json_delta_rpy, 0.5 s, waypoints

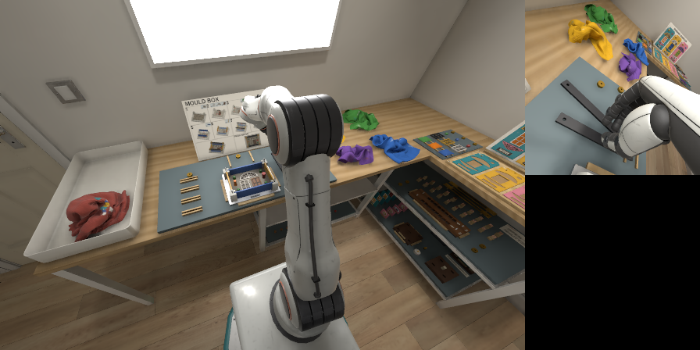R 614 -182 86, -4 0 -100, -5 -100 0, 11, tips 21 50 177, 34 83 178, 9 83 178, -14 57 94, -30 55 85. Base. Camera 17 129 669, 64 -23 -74, -34 -94 0

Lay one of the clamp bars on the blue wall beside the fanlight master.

{"arm": {"position": {"x": 0.6, "y": 0.1, "z": -39.4}, "rotation": {"roll": 0.0, "pitch": 0.1, "yaw": 0.5}, "thumb": {"thumb_x": 0.0, "thumb_y": 0.8, "thumb_z": -0.5}, "index": {"index_x": 0.0, "index_y": -0.3, "index_z": -0.5}, "middle": {"middle_x": 0.0, "middle_y": -0.1, "middle_z": 0.0}, "ring": {"ring_x": 0.0, "ring_y": -0.1, "ring_z": -0.1}, "little": {"little_x": 0.2, "little_y": 0.3, "little_z": -0.4}}, "base": {"forward": 0.3, "left": 0.1, "turn_left": 0.0}}
